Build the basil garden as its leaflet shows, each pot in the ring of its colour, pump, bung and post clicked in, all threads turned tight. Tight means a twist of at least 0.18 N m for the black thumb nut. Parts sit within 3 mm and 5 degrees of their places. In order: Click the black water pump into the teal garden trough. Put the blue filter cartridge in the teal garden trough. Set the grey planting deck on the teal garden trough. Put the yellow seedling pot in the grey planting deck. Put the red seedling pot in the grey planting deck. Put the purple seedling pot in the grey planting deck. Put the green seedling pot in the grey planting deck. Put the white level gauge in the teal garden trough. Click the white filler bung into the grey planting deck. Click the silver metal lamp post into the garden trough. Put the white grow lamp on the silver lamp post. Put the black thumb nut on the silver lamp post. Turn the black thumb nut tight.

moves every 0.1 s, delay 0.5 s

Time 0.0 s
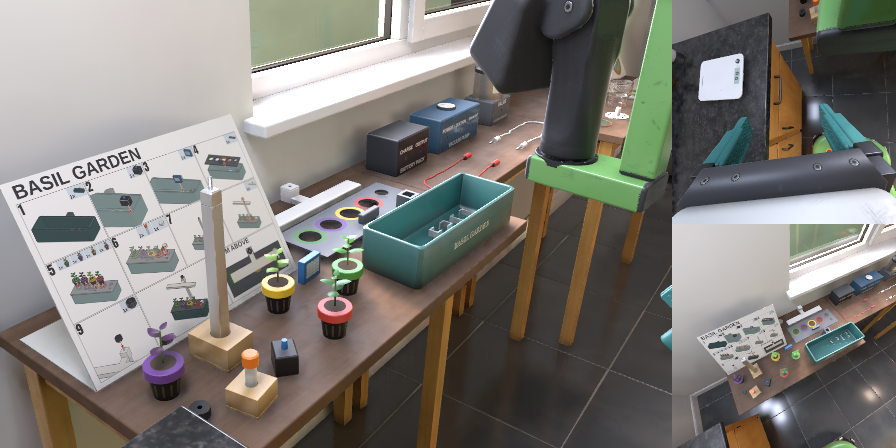C526 R562569344442581508544523587094e632591311

hold
R493499497501500503500e502503502
R483497492502500507500e505505504
R471495486503500511500e498513504
R461492483504500515500e486522504
R455490484505500518500e476527505
R454488487506500519500e467531506
R455486492507501519500
R457484496508502518500
R459483501509502518500
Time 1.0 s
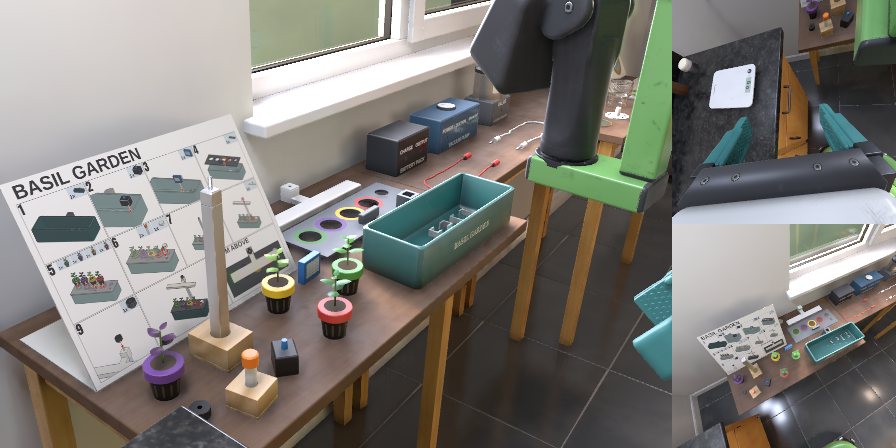C526 R551567339431571512541525588094e630596312

R460481505509502518500
R463480510510503518500
R465478514510504517500
R467477518511505516500e472515511
R469476522511505516500e473513511
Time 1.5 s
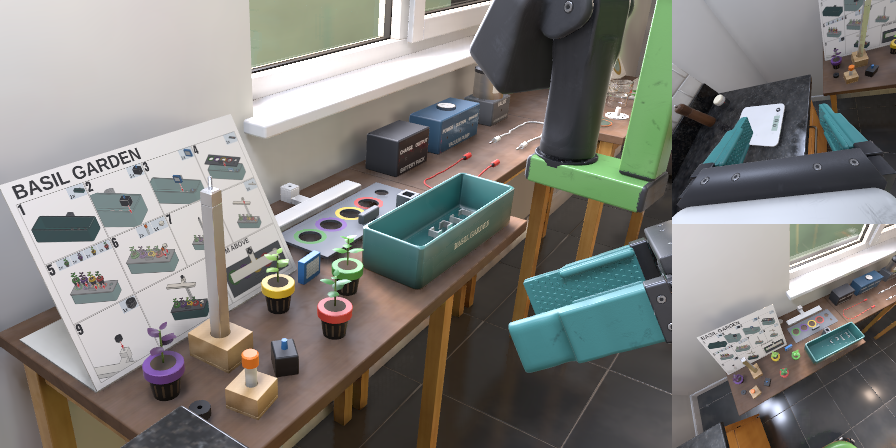C526 R528560335412543522535525590094e613610316

R472475527512505516500e471513513
R473473532512506515500e468512514
R476472536512507515500e468509515
R478471539512508514500
R480471541513508513500
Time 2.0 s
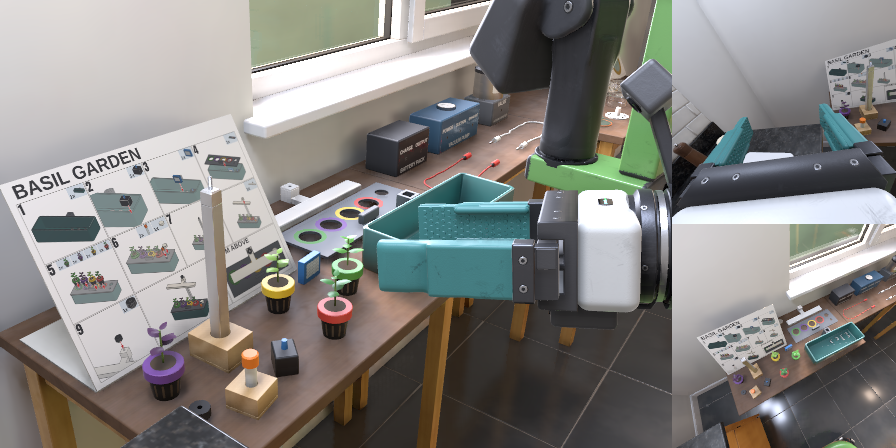C526 R509548343406510533535518592094e597618321

R480471542513508513500
R480471543513509513500e465503519
R480471542514509512500e465501520
R479472542514509512500e464501522
R478474541514509511500e463500525
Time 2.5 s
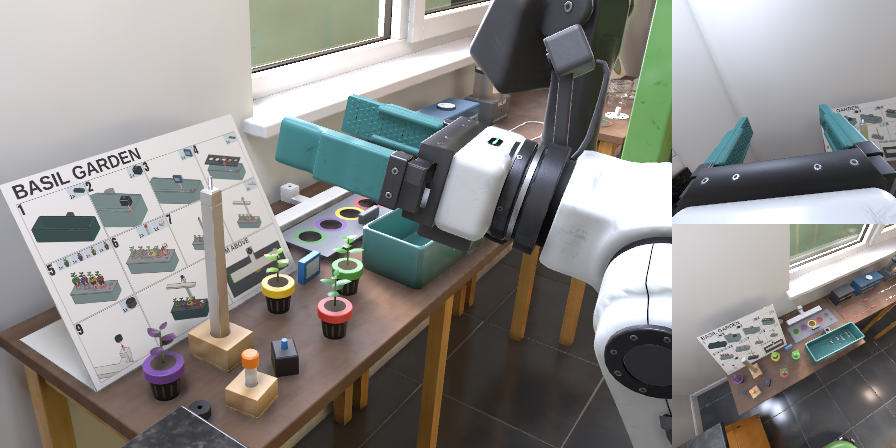C526 R496534362413479544543508590094e580622328

R476475539515509510500e463499528
R476476538515510509500e463497530
R473480536515511508500e465497533
R470483532514512506500e465499541
R466489525514513503500e467502551
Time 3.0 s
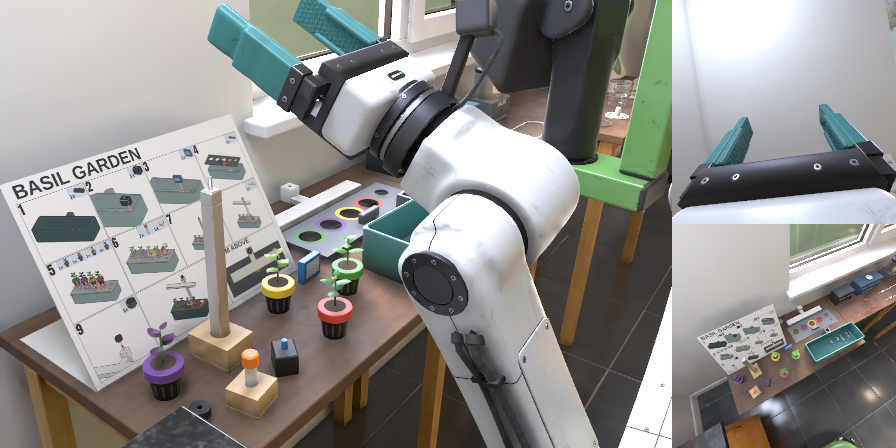C526 R486521381426452548555498583094e565622336

R463496518514514499500
R459506510514511498500
R456515505515506498500
R462521502515498499500
R475521498512489501500
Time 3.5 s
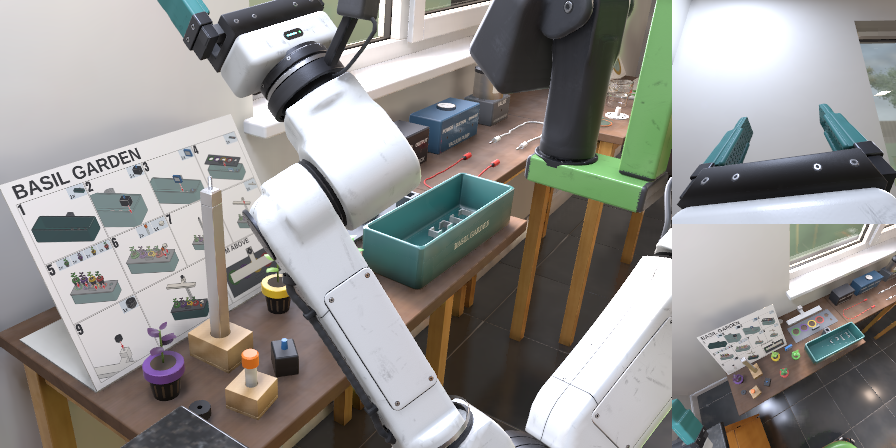C526 R471510399443432546571487569094e546621353

R487520497509483502500
R494518497507481502500
R499517501504480501500
R502518507502480499500
R505518515501480496500
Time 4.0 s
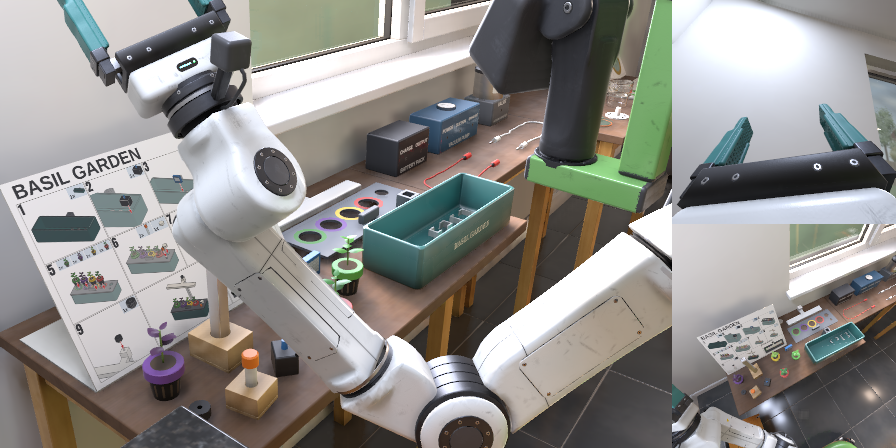C526 R450517403445422530576470558094e536626390

R507519523500481493500
R510518529499483490500
R511518533498485488500
R512517536497486487500
R512517539496487485500
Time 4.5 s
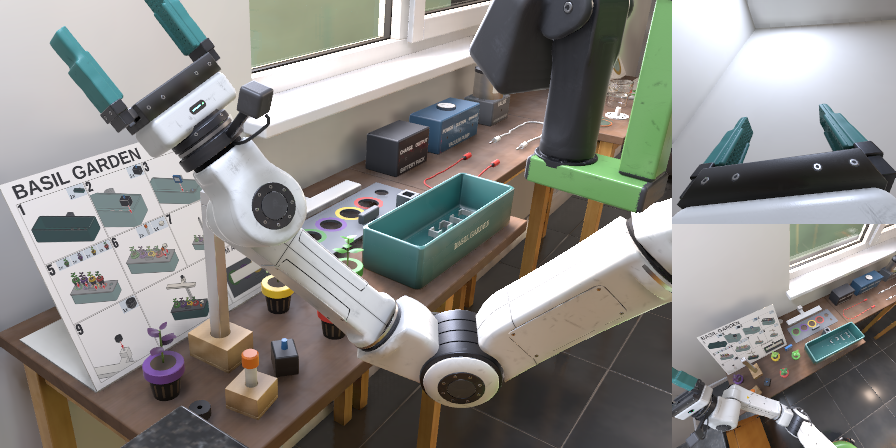C526 R449527406439421505551465579094e544629419

R513516541496489484500
R514515540496490484500
R514515540496491483500e545464557
R514516539495492482500e546460551
R514516537495494482500
